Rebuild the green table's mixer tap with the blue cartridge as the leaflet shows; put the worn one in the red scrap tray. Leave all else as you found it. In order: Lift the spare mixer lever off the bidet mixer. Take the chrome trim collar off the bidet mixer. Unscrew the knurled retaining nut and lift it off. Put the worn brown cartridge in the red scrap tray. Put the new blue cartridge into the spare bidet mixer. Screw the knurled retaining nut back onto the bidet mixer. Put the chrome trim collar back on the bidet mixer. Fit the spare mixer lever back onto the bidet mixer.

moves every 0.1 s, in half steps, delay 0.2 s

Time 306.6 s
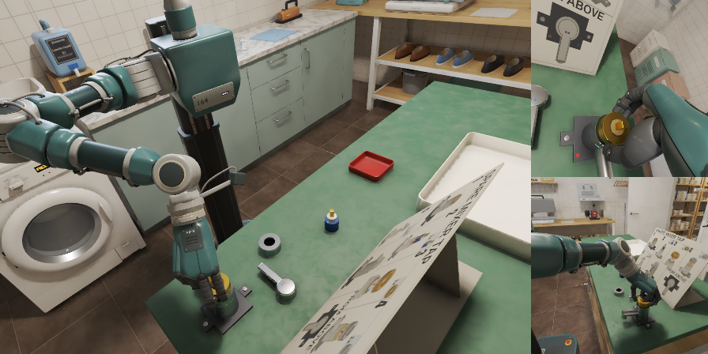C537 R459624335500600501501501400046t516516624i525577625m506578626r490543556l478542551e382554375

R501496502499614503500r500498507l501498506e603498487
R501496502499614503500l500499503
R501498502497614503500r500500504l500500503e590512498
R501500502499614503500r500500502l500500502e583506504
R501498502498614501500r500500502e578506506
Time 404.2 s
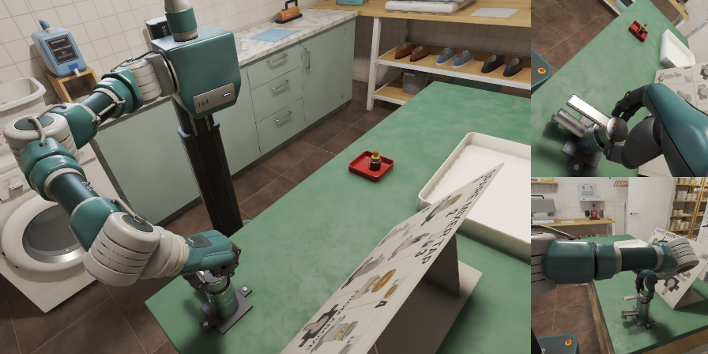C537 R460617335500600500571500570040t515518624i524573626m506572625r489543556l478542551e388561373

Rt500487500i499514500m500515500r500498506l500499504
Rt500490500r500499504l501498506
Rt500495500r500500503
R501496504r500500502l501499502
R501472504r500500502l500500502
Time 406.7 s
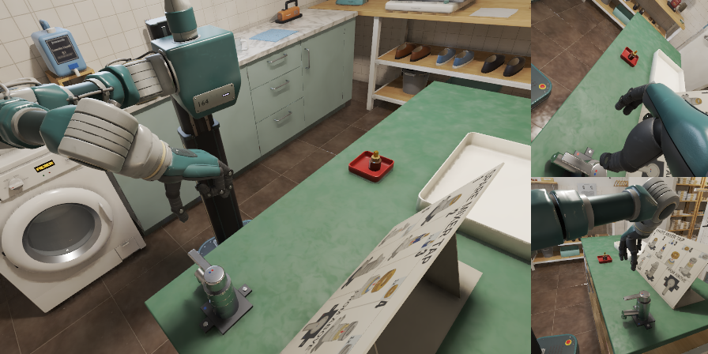C537 R459587353500600500571500570068t515505625i523588626m506588625r490540566l479540559e377548378

hold
hold
hold
hold
hold
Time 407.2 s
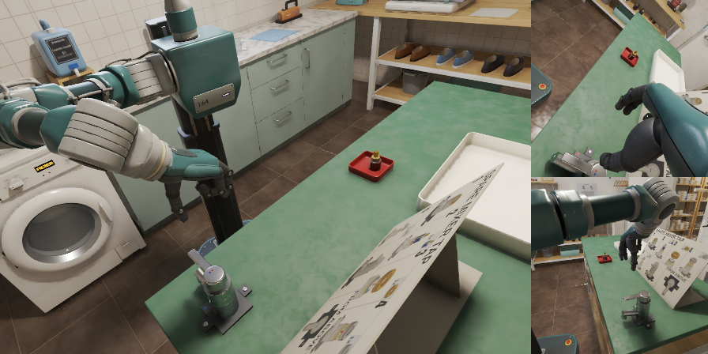C537 R459587353500600500571500570068t515505625i523588626m506588625r490540566l479540559e377548378

done
